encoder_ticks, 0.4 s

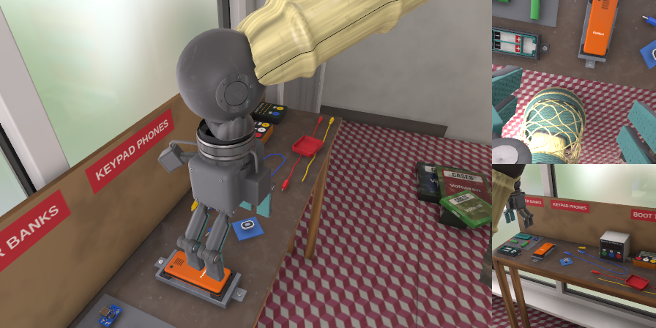R joints 151 16 46 104 -34 -68 52, 636 11 995, 0 0 -100, 0 -100 0, 112. Torso joints 397. Camera 458 254 1343, 43 -68 -59, -85 -52 -2
3764,2228,2568,3233,1665,1271,2642,112,397

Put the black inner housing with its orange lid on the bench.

3752,2227,2559,3218,1659,1272,2629,88,397
